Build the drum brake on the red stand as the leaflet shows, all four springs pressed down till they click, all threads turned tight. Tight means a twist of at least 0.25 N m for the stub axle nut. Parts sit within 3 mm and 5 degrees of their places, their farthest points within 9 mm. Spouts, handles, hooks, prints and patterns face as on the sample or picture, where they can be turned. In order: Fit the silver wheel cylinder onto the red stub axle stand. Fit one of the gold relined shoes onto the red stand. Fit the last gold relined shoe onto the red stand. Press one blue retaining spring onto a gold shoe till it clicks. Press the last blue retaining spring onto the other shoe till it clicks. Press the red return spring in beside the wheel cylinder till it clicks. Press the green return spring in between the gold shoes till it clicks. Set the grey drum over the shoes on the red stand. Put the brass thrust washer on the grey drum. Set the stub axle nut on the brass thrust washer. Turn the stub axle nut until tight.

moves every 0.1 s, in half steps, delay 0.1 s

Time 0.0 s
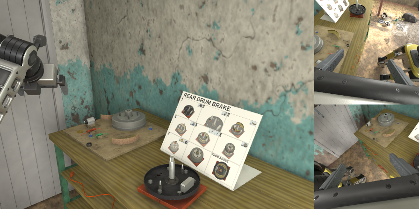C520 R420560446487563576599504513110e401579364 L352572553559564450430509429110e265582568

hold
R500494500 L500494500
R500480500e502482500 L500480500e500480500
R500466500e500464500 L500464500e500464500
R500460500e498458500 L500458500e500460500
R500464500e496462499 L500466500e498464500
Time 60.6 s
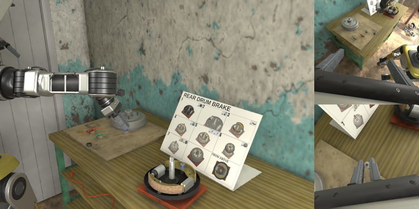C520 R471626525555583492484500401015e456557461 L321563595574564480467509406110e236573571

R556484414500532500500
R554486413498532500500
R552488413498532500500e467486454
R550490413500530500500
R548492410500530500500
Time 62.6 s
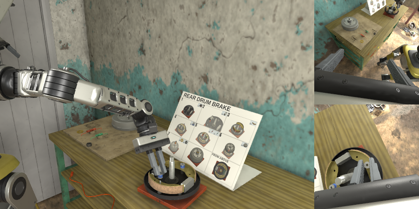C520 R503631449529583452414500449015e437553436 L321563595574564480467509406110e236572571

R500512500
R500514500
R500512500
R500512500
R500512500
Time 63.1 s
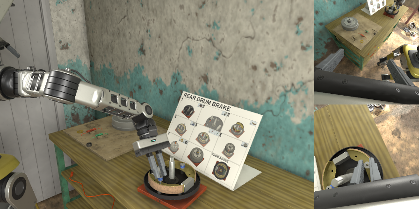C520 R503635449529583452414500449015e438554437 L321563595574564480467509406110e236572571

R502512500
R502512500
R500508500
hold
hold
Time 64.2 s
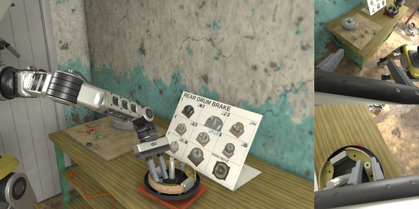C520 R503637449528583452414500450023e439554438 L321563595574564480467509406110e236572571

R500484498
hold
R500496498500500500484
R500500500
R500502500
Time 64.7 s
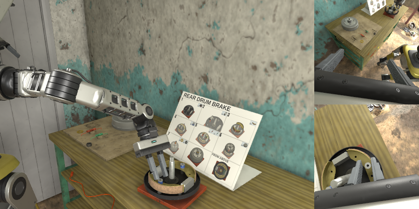C520 R503635449528583452414500449004e438553437 L321563595574564480467509406110e236572571

R500504500
R502508500
R502514500
R500520500
R498522502
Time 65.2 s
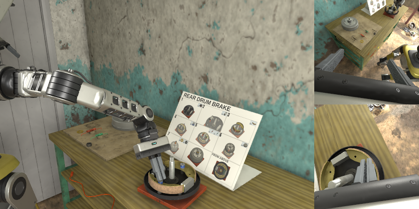C520 R503637449529583452414500450004e439554438 L321563595575564480467509406110e236572571

R500530500e507518504
R500536500
R500542500
R500544500
hold
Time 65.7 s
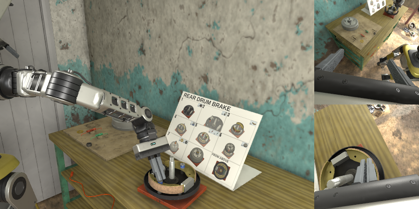C520 R503637449530581450414501450004e439555438 L320563595575563480468509406110e235572571

hold
R500524500
R500504502
R495490511
R488480528502496502500
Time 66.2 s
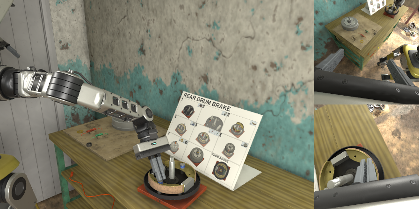C520 R503636450528583452414500449004e439554437 L322563595574564480467509406110e236572571

R474476554501486504500
R461482577503474507500e500492502
R453488586502468509500e498494500
R450492587502468511500e505496505
R446494587502468511500e510496510
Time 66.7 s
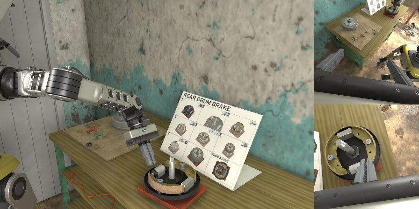C520 R492632470533585460428496431004e439552438 L321563595574564480467509406110e236572571

R446496587500468510500e516502512
R446498587502468509500
R446498587502466509500
R445498584502466511500
R445498584502468511500
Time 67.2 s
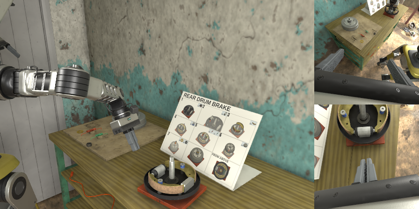C520 R477630493537589472453491412004e444553444 L321563595574564480467509406110e236572571

R443500584502468511500
R442500586502468509525
R442500586502468509500
R442500586502468511500e539528558
R443500584502468511500e536532561
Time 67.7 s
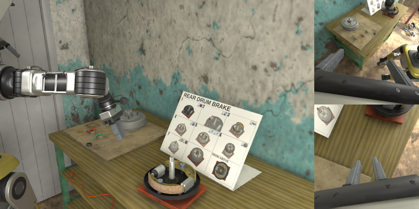C520 R461630516535592484483490402029e454558457 L321563595574564480468509406110e236572571

R441500583502468509500
R441502583502466509500
R441502583502466511500
R441502583502468511500
R439502583502468509500
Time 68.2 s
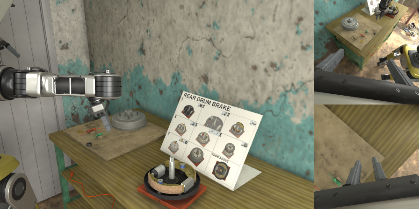C520 R444630539530595496515491402029e462565479 L321563595574564480467509406110e236572571

R439504583502468509500
R439504583502466511500
R439504583502466511500e497514587
R439506583502468509500
R439510583502468509500
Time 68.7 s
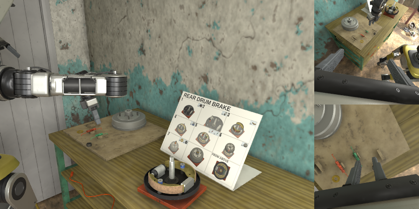C520 R427631562521598505546494411029e462571504 L321563595574564480467509406110e236572571

R440514579502468509500
R446518568502472509500
R458522554502476509500
R474524533501482504500
R489522514502490502500
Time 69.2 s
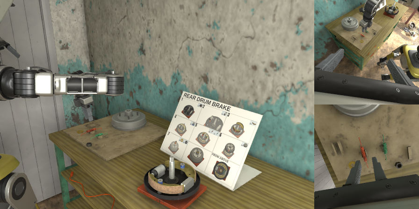C520 R414637578513599510566499425029e457576521 L321563595574564480468509406110e236572571

R497514503502496502500
hold
hold
hold
R502524498
R502546498
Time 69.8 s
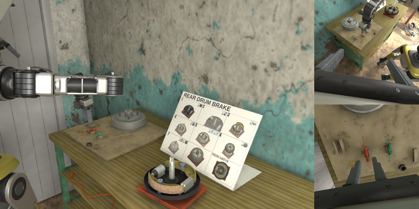C520 R414639579511599511568500426029e457577520 L321563595574564480467509406110e236572571

R502550500
R500540502
R498528500
R500520500
hold
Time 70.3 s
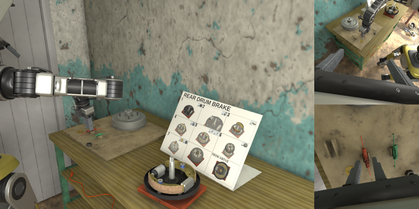C520 R414650579511599510567500426029e456581521 L321563595574564480467509406110e236572571

R500504500
R500502500500500500472
hold
hold
hold
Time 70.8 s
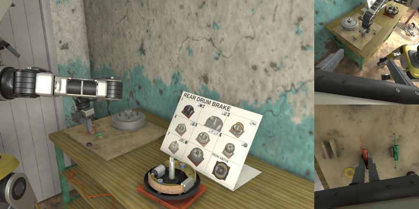C520 R414651579512599510567500426010e456581521 L321563595574564480467509406110e236572571

R500498500
R500488500
R500476500
R500464498
R500456500
R500460502e504478501
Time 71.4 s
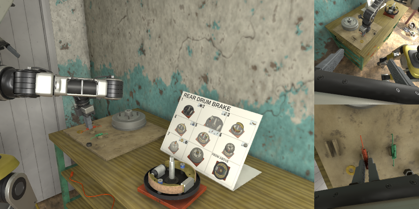C520 R414645578512599511567500426010e456579520 L321563595574564480467509406110e236572571

R498474500
R500488500
R500496500
hold
hold
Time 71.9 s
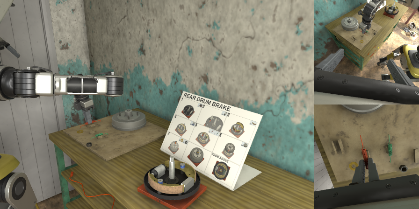C520 R414640579512599510567500426010e457576521 L321563595574564480467509406110e236572571

R511494488
R525486471
R542484446500498500500
R557486426500496500500
R565488416
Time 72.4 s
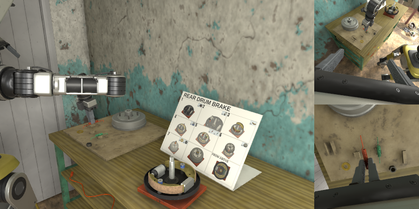C520 R423637568512599511569500427010e462573506 L321563595574564480467509406110e236572571

R568488414500498500500
R568490414500496500500
R567492416
R567492416498498500500
R568492414498496500500
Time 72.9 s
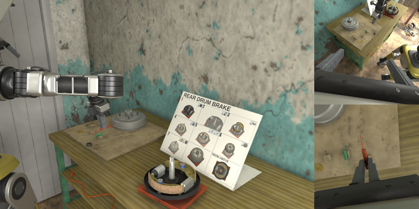C520 R442634545511599511570500429010e461563473 L321563595574564480467509406110e236572571

R568492414e457468395
R566492414500498500500e449472403
R567494416500498500500e447472415
R568494414500496500500e443474422
R568494414e445480435
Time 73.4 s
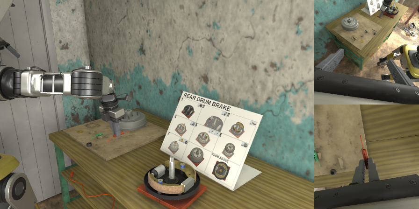C520 R460632522510599512573500431010e447554447 L321563595574564480467509406110e236572571

R568494414498496500500e450486446
R567494416
R567496416500496500500
R568496414
R568496414498496498500
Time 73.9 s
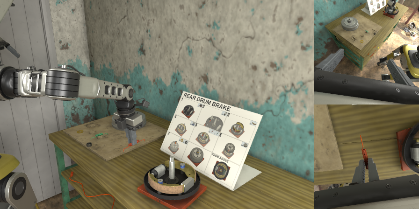C520 R479631498510599512574501433010e436551436 L321563595574564480467509406110e236572571

R567498416498496498500e480512481
R567500416500496500500e488520487
R568500414e495520493
R567502416498496500500
R559508427
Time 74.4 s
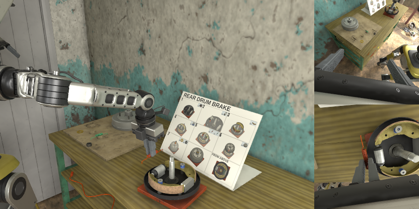C520 R498631475510599512576500436010e433556433 L321563595574564480467509406110e236572571

R548514441
R531520462
R514520483500498500500
R503512495
hold
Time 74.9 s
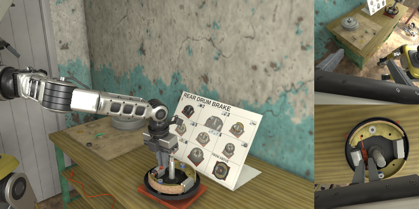C520 R505635466509599512577500437010e436559434 L321563595574564480467509406110e236572571

R500500500
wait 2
R500506500
R500512500500502500500
R500514500
R502514500
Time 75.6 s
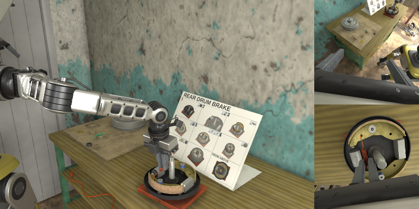C520 R505637466510599512577500436010e436560435 L321563595574564480467509406110e236572571

R500516500
R500518500
R500520500
R500524500
R500534500e505518503
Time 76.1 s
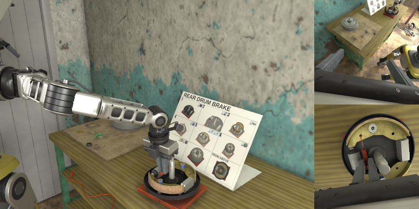C520 R505640466510599512577500436010e437561435 L321563595575564480467509406110e236572571

R500542500e505522503
R500544500
R500542498
R500526498
R500510500
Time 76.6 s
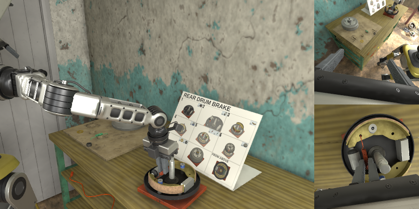C520 R505640466511599512577499436010e437562435 L321563595575564480468509406110e235572571

R500502500
R500496500
hold
hold
hold
R500500500500500500500
